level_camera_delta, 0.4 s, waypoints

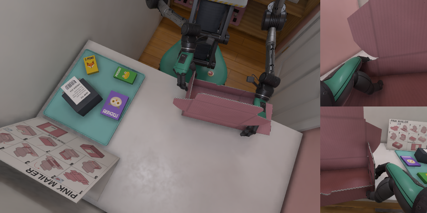R 129 832 358, 35 83 -44, -66 -11 -74, 49, tips 15 17 124, 22 84 125, 6 76 125, -10 41 58, -22 40 53. L 347 878 178, -52 77 -39, -8 40 91, 58, tips 26 -23 123, 25 -99 124, 6 -94 125, -10 -40 64, -22 -40 58. Base. Camera 1696, -1 96 29, 100 1 0

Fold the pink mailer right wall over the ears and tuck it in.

R498495493491496513513t500492500i502501500m500509500r500499504l500500504 L498528499501500498516t490518502i499503502m500500500r500499499l500500500 B500500501
